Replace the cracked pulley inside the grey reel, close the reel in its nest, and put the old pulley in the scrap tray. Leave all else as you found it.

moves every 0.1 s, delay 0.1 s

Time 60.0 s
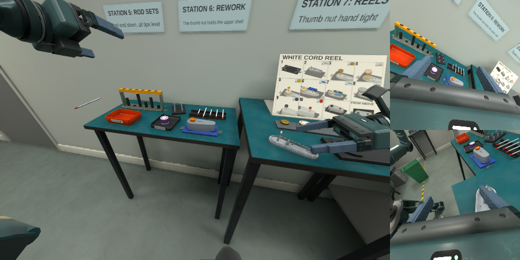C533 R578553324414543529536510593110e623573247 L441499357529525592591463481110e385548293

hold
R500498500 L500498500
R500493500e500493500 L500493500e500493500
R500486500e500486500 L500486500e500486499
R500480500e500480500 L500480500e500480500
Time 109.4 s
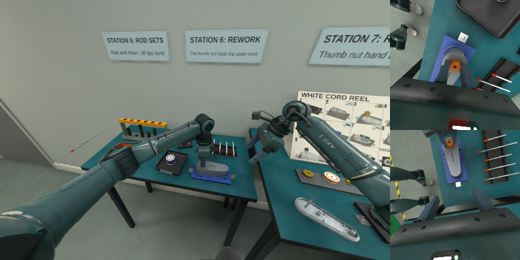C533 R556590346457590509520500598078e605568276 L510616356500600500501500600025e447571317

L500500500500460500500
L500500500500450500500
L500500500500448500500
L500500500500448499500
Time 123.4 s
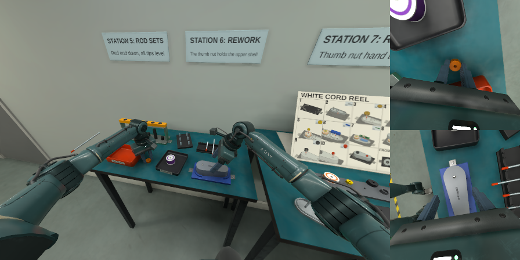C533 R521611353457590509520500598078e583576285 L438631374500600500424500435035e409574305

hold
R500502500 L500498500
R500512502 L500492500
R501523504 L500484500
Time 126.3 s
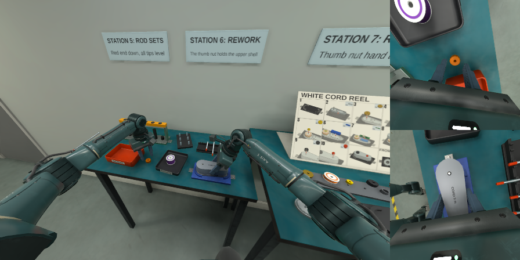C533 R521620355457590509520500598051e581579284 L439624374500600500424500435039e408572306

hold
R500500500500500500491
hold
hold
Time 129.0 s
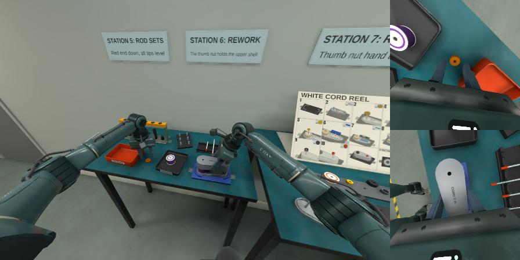C533 R522611355457590509520500598052e583575286 L439624374500600499400500500039e407570306

R500495500
L500500500
hold
R502498500 L500500499500504500525
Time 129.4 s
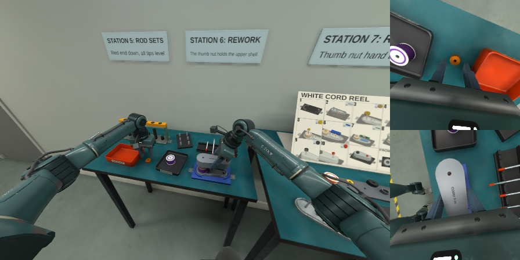C533 R522610355457590509520500598052e583574286 L439624374500600499401500512039e407570306

R510491498 L500500500501523500500
R521482495 L500500500501544500500
R533475493 L500500500500555500500
R540471491 L500500500500557500500e498492503
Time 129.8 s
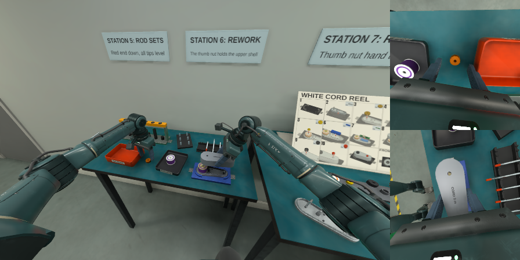C533 R530603353457590509520500598052e589572284 L439624374500600499420501560064e407569306

R544469491 L500500500500557500500
R543470491 L500499500500557500500
R535478492 L500500500500557500500
R527488494 L500500500501558500500
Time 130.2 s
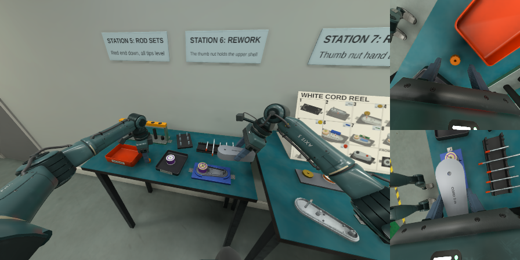C533 R547591349457590509520500598052e600567280 L439624374500600499491501600064e406566307

R515495496 L500500500501558500500
R505499499 L500500500501557500500
L500500500500557501500
L500500500500557501500e499493502
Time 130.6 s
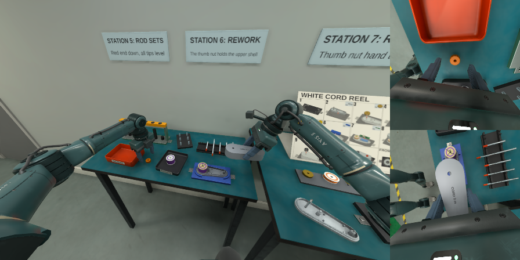C533 R551590348457590509520500598052e603567278 L439624374500600499568500573064e405565307

L500500500500557500500
L500498500500554500500
L504487499501537499500
L510474498502517499500
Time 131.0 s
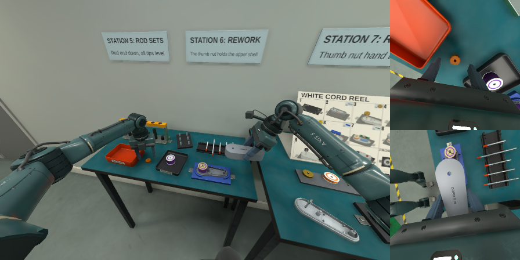C533 R551590348457590509520500598052e603567278 L439622374500600500599500510064e405563307

L521466495504510497500
L533466492505512496500
L543478490506514496500
L550491489508516495500
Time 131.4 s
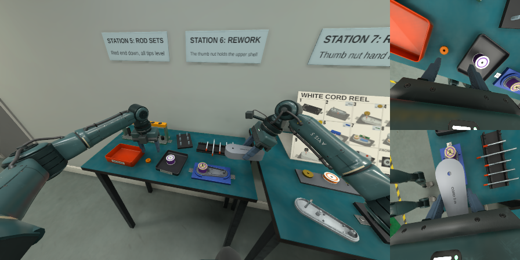C533 R551590348457590509520500598052e603567278 L452609371506600506600495493064e404560307

L554499487509517495500
L554500487509517496500e510505505
L553500487509517496500e513504507
L553499488509517496500
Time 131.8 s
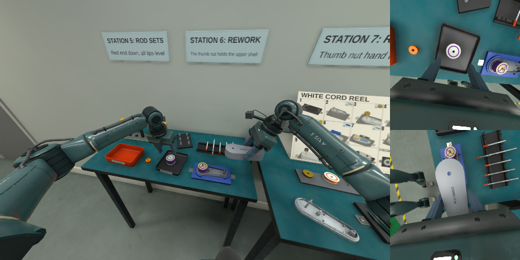C533 R551590348457590509520500598052e602567278 L474608365515597517594491467064e408562309

L553500487510517497500
L553500487511516498500
L553500487511516498500
L551500488511516498500
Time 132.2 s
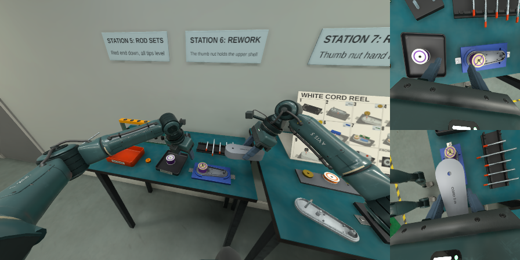C533 R551590348457590509520500598052e602567278 L497608360524593527583495444064e416566313

L543504489509513499500
L533507491507509499500
L518506496
L506502499501501500500
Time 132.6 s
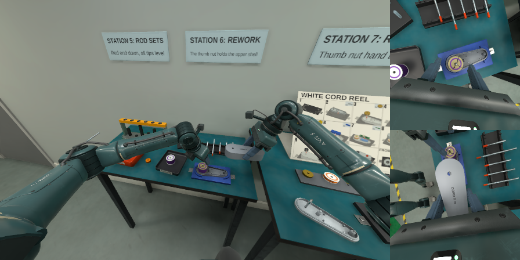C533 R551590348457590509520500598052e602567278 L511610356529590532574500433064e424568315

hold
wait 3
L499500501
hold
L499499501
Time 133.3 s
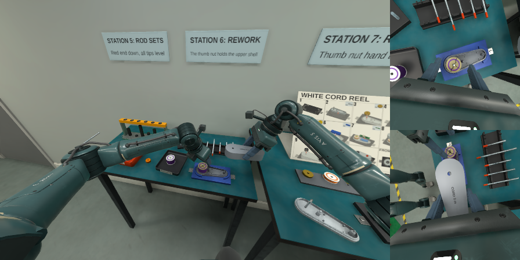C533 R551590348457590509520500598052e603567278 L511610356529590532574500433064e424568315

hold
hold
hold
L501508500
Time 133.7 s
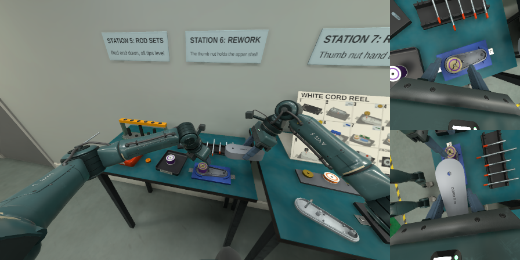C533 R551590348457590509520500598052e603567278 L511610356529590532574500433064e424568315

L501517499
L501522499
L501522499
L500519499
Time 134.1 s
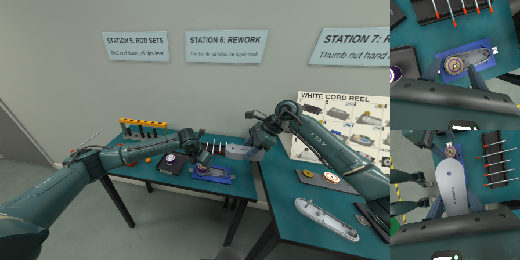C533 R551590348457590509520500598052e603567278 L511618356529590532574500433064e424571313

L500515500
L500508500
hold
hold
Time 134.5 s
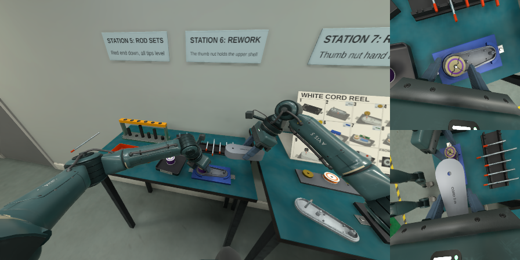C533 R551590348457590509520500598052e603567278 L511622356529590532574500433064e424573313

hold
L500500500500500500460
L500500500500500500460
L500500500500500500460
L500500500500500500460
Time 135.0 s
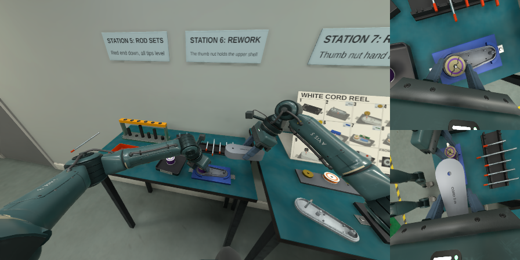C533 R551590348457590509520500598052e603567278 L511622356529590532574500433044e424573313

L500500500500500500460
L500500500500500500490
L500496500500500500490
L500489500500500500490
L500481500
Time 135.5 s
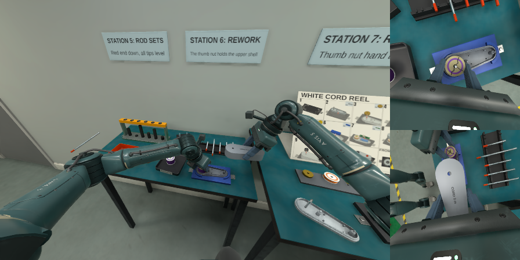C533 R551590348457590509520500598052e603567278 L511621356529590532574500433043e424572313

L500476500
L500475500
L500478500
L500485500
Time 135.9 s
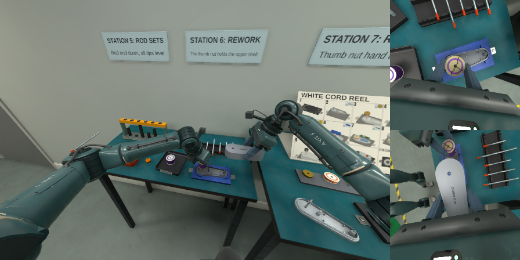C533 R551590348457590509520500598052e603567278 L511611356529590532574500433043e424568315

L500493500
hold
hold
hold
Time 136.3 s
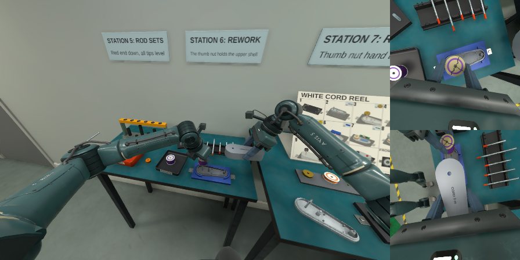C533 R551590348457590509520500598052e603567278 L511609356529590532574500433043e424567315

L488494503499497500500
L476488507497492500500
L467488510495487500500
L465493509494484500500
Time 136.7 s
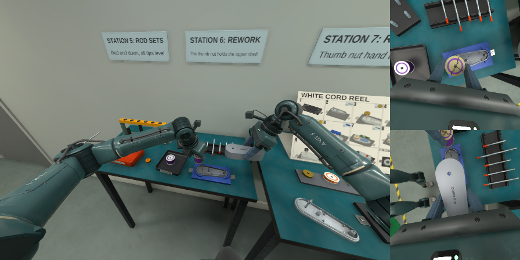C533 R551590348457590509520500598052e603567278 L503605358525591532581498441043e419565314

L464498509494483501500
L465500509495482501500
L466501509495482501500
L467500509495482501500
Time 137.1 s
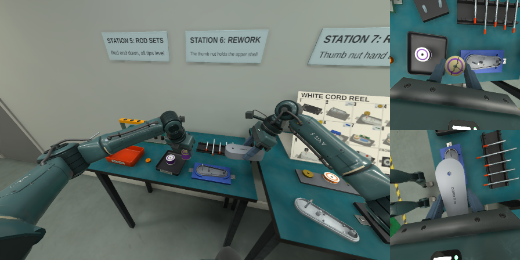C533 R551590348457590509520500598052e603567278 L488605362516594530593495464043e413564312

L467500509496482502500
L466500509496482502500
L466500509497482502500
L466500509497481502500
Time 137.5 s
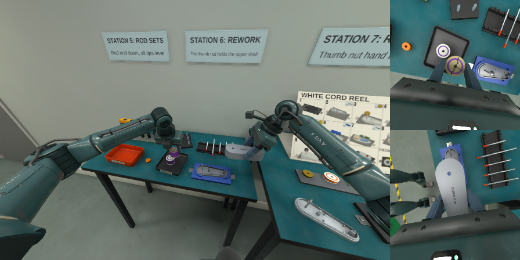C533 R551590348457590509520500598052e603567278 L474605366506596527599496491043e408562310

L467501509498481502500
L466500509498481502500
L466500509498482502500
L466500509499482502500
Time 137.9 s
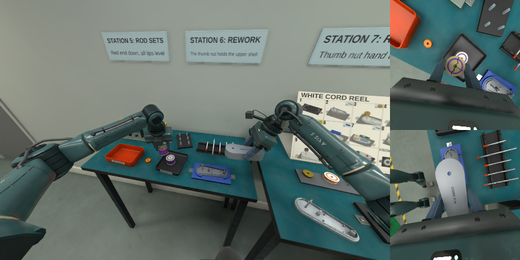C533 R551590348457590509520500598052e603567278 L459605370496597524598499518043e405561308

L467500509500481502500
L467500508500481502500
L467500508500482503500
L467500509500482503500
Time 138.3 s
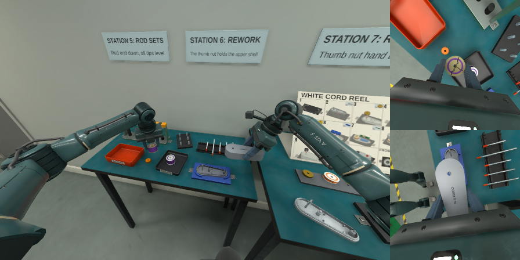C533 R551590348457590509520500598052e603567278 L445605374487597522590502544043e402560306

L466499509501482503500
L466499509502481503500
L466499509502481503500e496495498
L467499509502482503500e497494499
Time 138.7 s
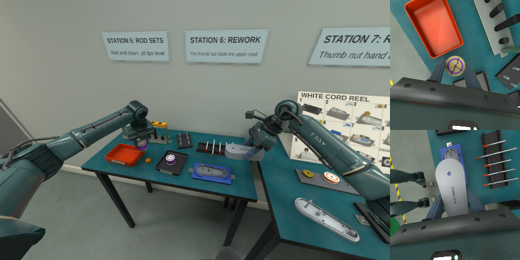C533 R551590348457590509520500598052e603567278 L431605378477596519574505567043e401559306

L467499508503482503500
L467500508503482503500
L466500509503482504500
L467502509504482504500
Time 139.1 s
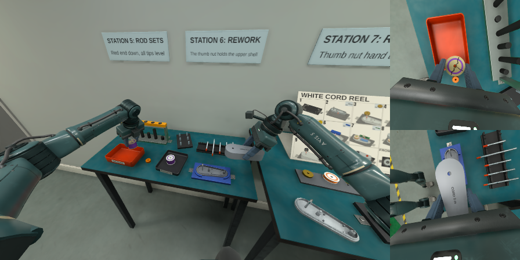C533 R551590348457590509520500598052e603567278 L417605382468594515554505584043e401558306

L468509508505482504500
L470516508505483504500
L477519506504487504500
L484517504503491503500
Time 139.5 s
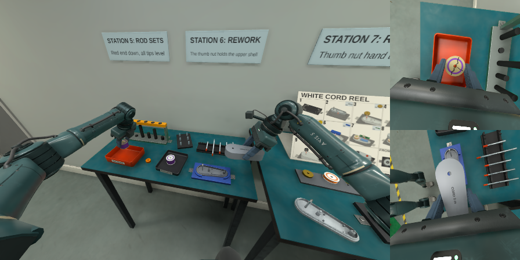C533 R551590348457590509520500598052e603567278 L405610385460591513532501595043e403560307

L491510502502495501500
L497503501
L500500500500500500500
hold
L501501499
L505508495
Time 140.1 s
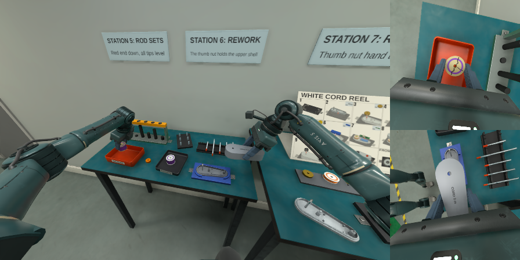C533 R551590348457590509520500598052e603567278 L402613385458590512527500596043e403561307

L508517492
L506524494
L502526497
L501521499
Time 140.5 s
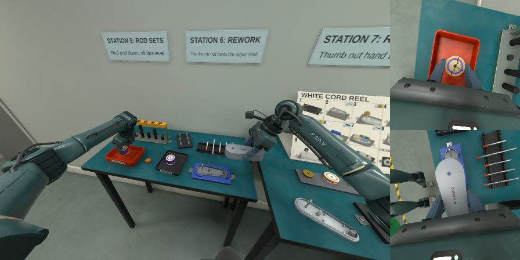C533 R551590348457590509520500598052e603567278 L405620383458590512527500596043e403564306

L501514500
L500505500
hold
hold
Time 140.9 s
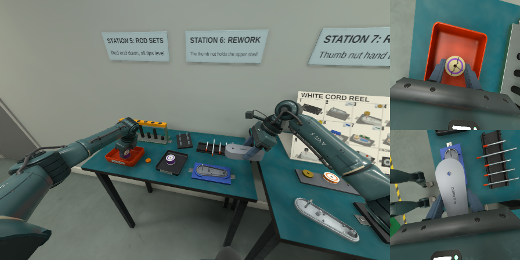C533 R551590348457590509520500598052e602567278 L405625383458590512528500596043e404566306

L499501500500500500511
hold
hold
L500500500
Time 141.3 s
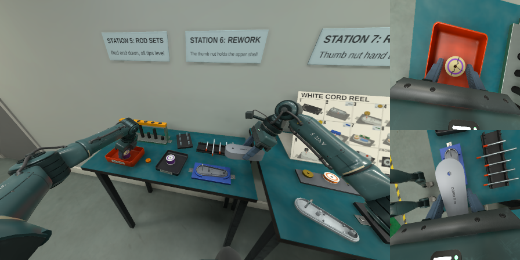C533 R551590348457590509520500598052e603567278 L405626383458590512528500596054e404566306

L500498500
L500490500
L500481500
L500478500
L501481500498502500500
